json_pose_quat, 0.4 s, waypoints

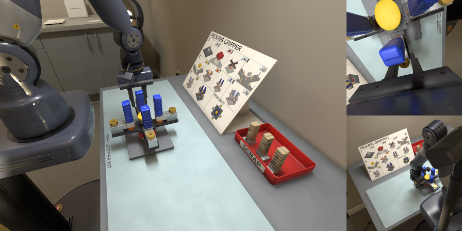R 335 85 113, 0 0 -100, -100 -2 0, 33. Base. Camera 293 -478 466, 23 76 -61, 95 -31 -3
{"arm": {"position": [0.335, 0.085, 0.113], "rotation": [0.001, -0.714, 0.700, 0.000], "gripper": 0.033}, "base": [0.000, 0.000, 0.000]}

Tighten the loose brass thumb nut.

{"arm": {"position": [0.335, 0.086, 0.129]}}
